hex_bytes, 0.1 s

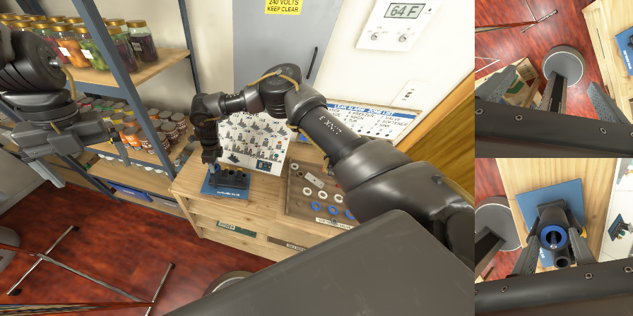R -104 548 446, 0 100 0, 15 0 99, 45. L -316 279 216, -7 99 -13, 82 13 56, 110. Head -20 48. Camera 1524, 0 74 67, 100 0 0

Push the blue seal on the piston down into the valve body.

7FE7F67FD80080080096E800800800800800800000800800
